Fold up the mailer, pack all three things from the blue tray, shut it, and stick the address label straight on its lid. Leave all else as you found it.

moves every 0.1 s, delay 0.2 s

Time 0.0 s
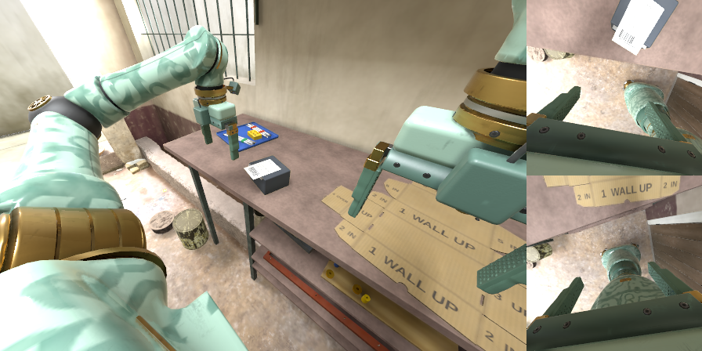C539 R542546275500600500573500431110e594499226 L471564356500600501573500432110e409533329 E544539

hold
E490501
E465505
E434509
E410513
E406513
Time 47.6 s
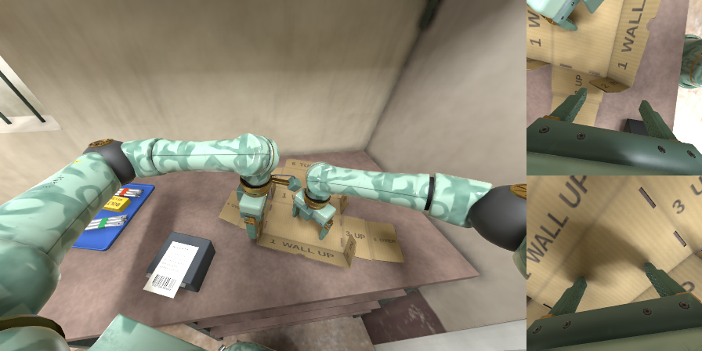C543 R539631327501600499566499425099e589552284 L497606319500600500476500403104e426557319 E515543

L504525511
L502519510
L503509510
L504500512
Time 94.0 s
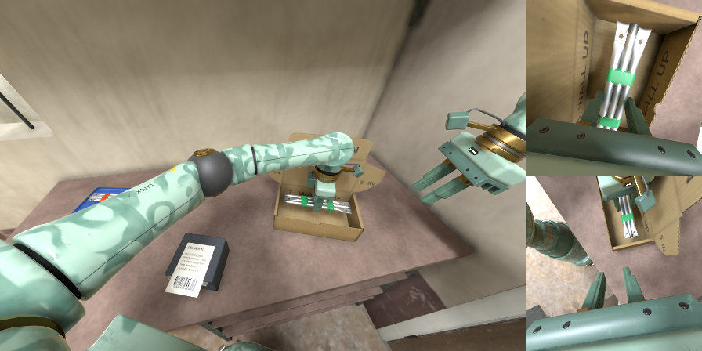C543 R589574312466594506517500598030e631541244 L542616339500600504482504402038e475560313 E515543

L500516499
L499511499500500500516
hold
hold
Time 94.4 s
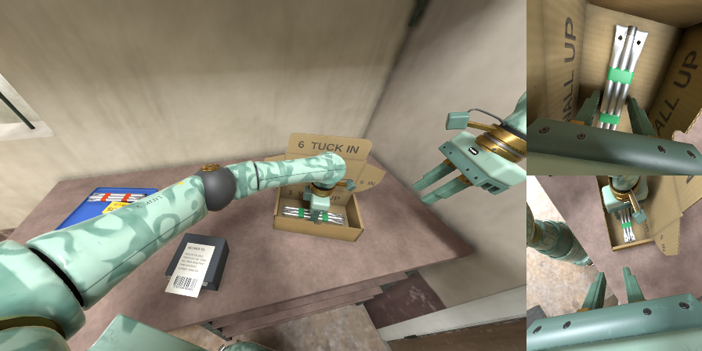C543 R589574312466594506517500598030e631541244 L543629339501600504483504402048e476566310 E515543

L500497499
L500492499
L499478498
L498464497
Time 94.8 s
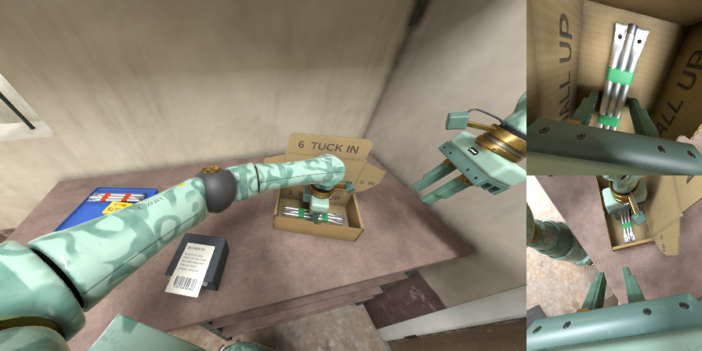C543 R589574312466594506517500599030e631541244 L542630339501600504482504402054e476567310 E515543

L495458497
L490461498
L475474502
L461488505
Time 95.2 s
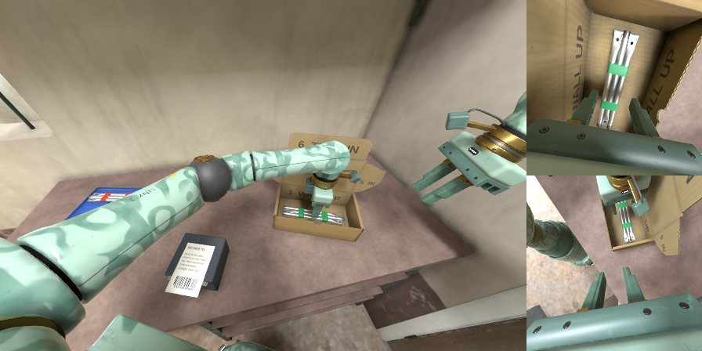C543 R589574312466594506517500599030e631541244 L541614338501600505483505402054e471559314 E515543

L453495507
L450497508
L449498508
L450498508
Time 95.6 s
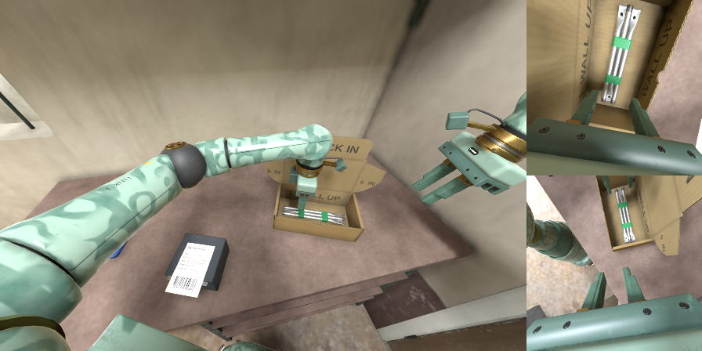C543 R589574312466594506517500599030e631541244 L527609340501600505482505402054e457558319 E515543

L449498509
L449498508
L450498508
L450498508
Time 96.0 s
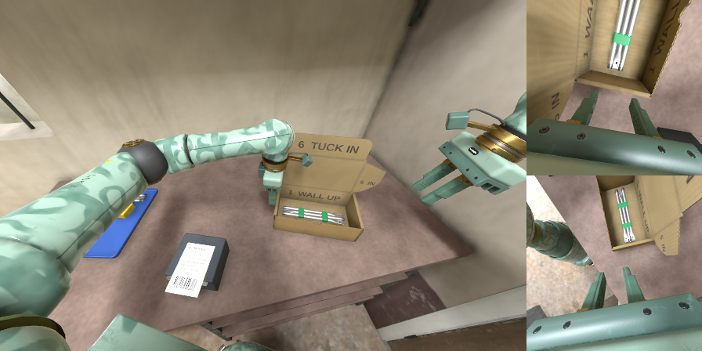C543 R589574312466594506517500599030e631541244 L506608343501600505482505402054e436557320 E515543

L450498509
L451497508
L451498508
L450498508
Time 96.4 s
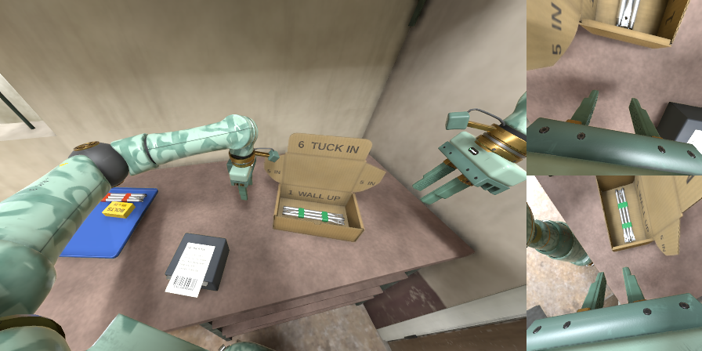C543 R589574312466594506517500599030e631541244 L484607347501600505483505402054e417557316 E515543

L450498506499499500500
L450499504499498500500
L450500504500498500500
L451500503500498501500
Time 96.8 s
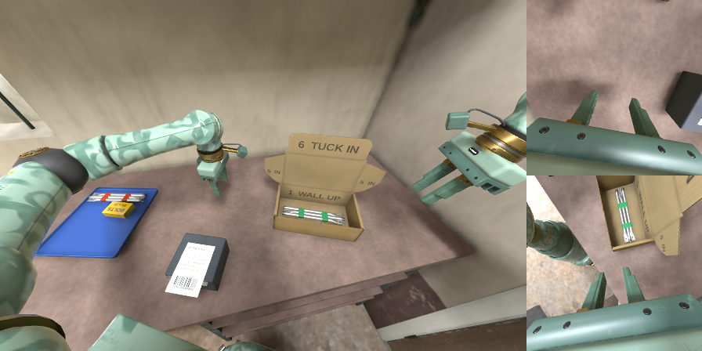C543 R589574312466594506517500599030e631541244 L462606350501600504483504402054e401555308 E515543

L450500503499497501500
L450499504
L450499504500498500500
L450500503500498500500
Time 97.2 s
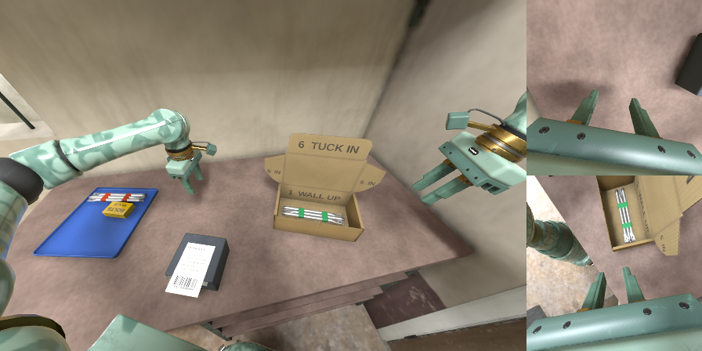C543 R589574312466594506517500599030e631541244 L440606351501600503486503401054e389553299 E515543

L451500503500498500500
L450500504500497501500
L450500504
L450499503499498501503
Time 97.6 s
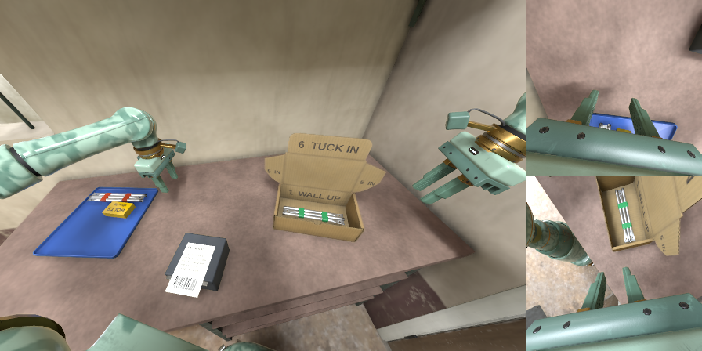C543 R589574312466594506517500598030e631541244 L418606353501600503489503401054e380550290 E515543

L450499503499498500500
L450500503500498500500
L450500503500498501500
L450500503500497501500
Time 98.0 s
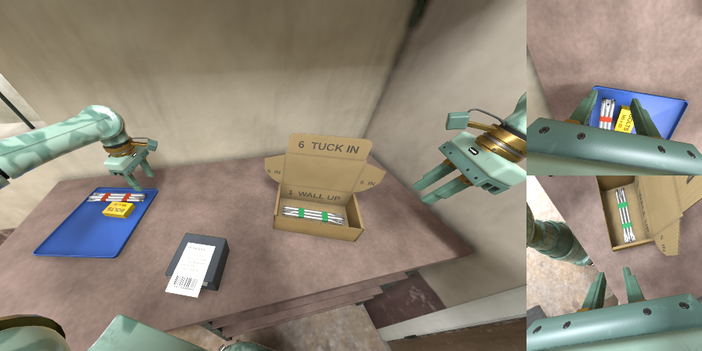C543 R589574312466594506517500598030e631541244 L396606354501600501492501400057e376548284 E515543

L450500504
L451500504500498501500
L451500504500498501500
L452499504500498501503
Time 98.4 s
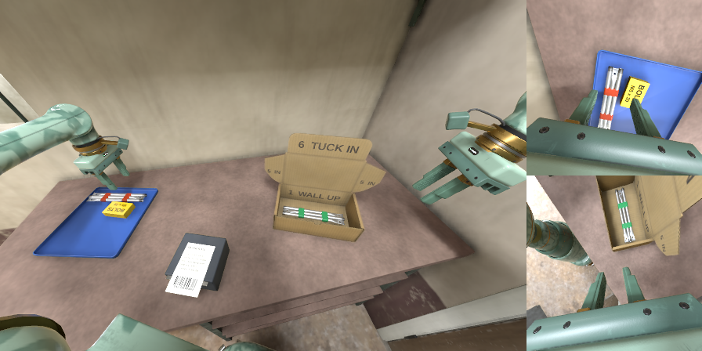C543 R589574312466594506517500598030e631541244 L374606355501600501496501400057e375548283 E515543

L464499503500498501500
L476499502
L489499501
hold
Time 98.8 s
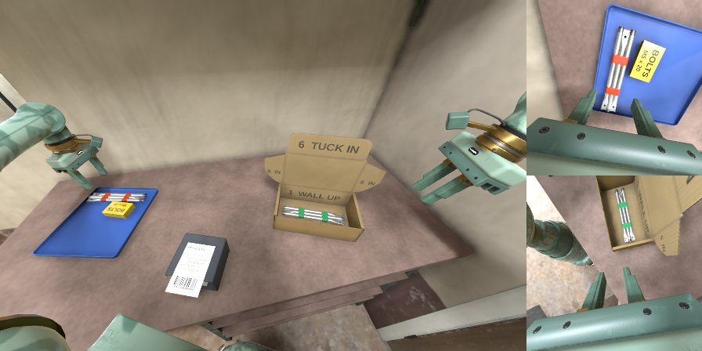C543 R589574312466594506517500598030e631541244 L355606356501600500499500400060e379549289 E515543

L500500500
hold
hold
hold
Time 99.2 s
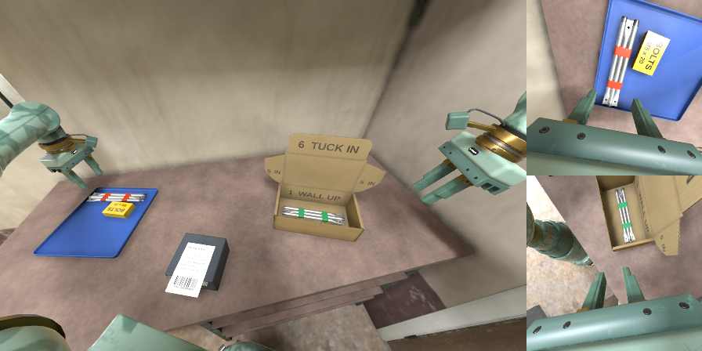C543 R589574312466594506517500598030e631541244 L352606357500600500499500400060e381550290 E515543

hold
L507512499
L514526498
L517534496
L517536496
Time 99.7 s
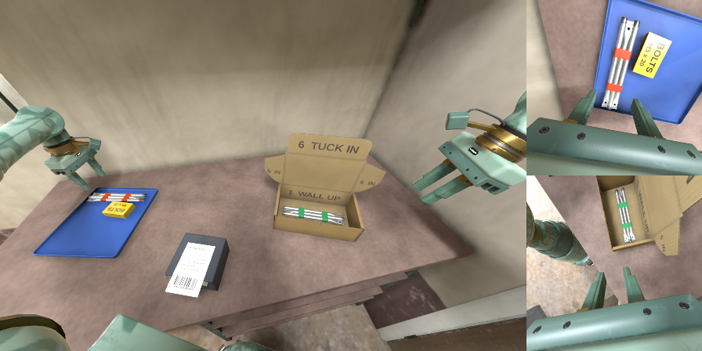C543 R589574312466594506517500599030e631541244 L354610357500600500499500400060e380550290 E515543

L512531497
L506525498500500500496
L502519499
L500515500500501500494
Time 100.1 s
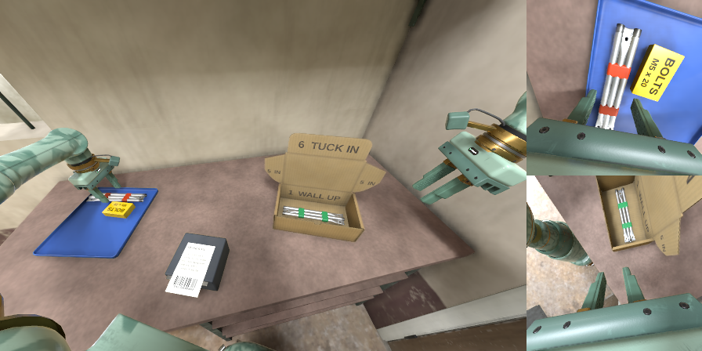C543 R589574312466594506517500599030e631541244 L360624355500600500499500400059e379555287 E515543

L500509500
L500504499500500500494
hold
L500500500500500500494
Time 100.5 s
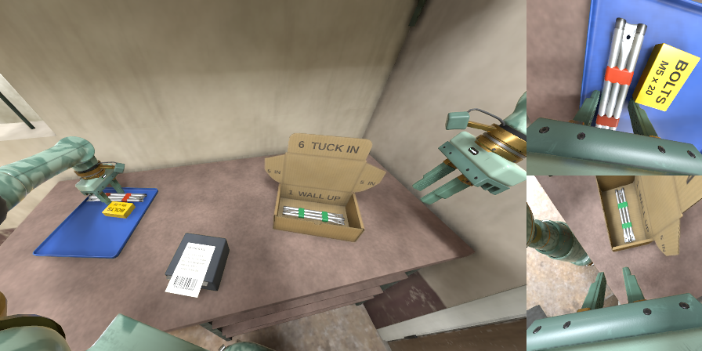C543 R589574312466594506517500599030e631541244 L360630355500600500498500400043e381558288 E515543

hold
L500500500500500500494
hold
hold
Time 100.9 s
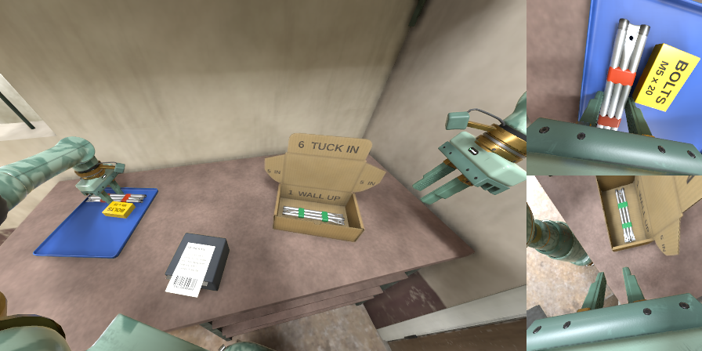C543 R589574312466594506517500599030e631541244 L360630356500600500498500400038e381558289 E515543

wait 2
L500490499
L501480499
L505472499
L513468499
L525468499
